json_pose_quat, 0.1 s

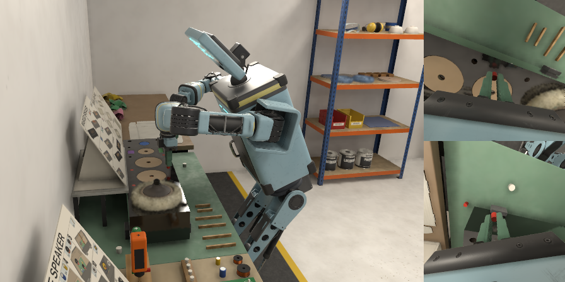R 321 -375 136, 13 7 -99, -48 88 0, 12. L 399 12 177, 0 0 -100, -14 99 0, 12. Base. Camera 592 1536 835, -23 -91 -34, -97 23 3
{"right": {"position": [0.321, -0.375, 0.136], "rotation": [0.069, -0.248, 0.966, 0.018], "gripper": 0.012}, "left": {"position": [0.399, 0.012, 0.177], "rotation": [0.001, -0.068, 0.998, -0.002], "gripper": 0.012}, "base": [0.000, 0.000, 0.000]}

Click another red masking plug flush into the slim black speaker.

{"right": {"position": [0.347, -0.355, 0.170], "rotation": [0.070, -0.232, 0.970, 0.017], "gripper": 0.000}, "left": {"position": [0.396, -0.030, 0.176], "rotation": [0.005, -0.115, 0.993, -0.003], "gripper": 0.000}}
